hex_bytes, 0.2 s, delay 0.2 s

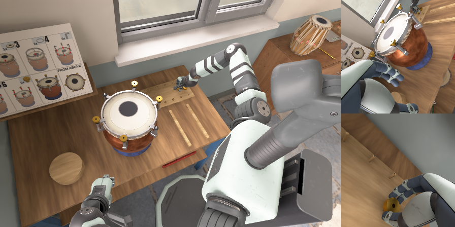R 183 983 839, -1 100 0, -22 0 97, 20, tips 13 22 104, 21 54 105, 5 55 105, -8 34 51. L -105 689 132, 3 100 0, 9 0 -100, 43, tips 13 -12 105, 20 -67 105, 5 -67 105, -8 -34 55. Base. Camera 1012, 11 83 54, 99 -13 0

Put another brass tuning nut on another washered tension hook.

8247F16EE8057FD7E3F0080080080080080080080080080080080D7ED800800800800800800770800800800800800800800800800800800800800800800
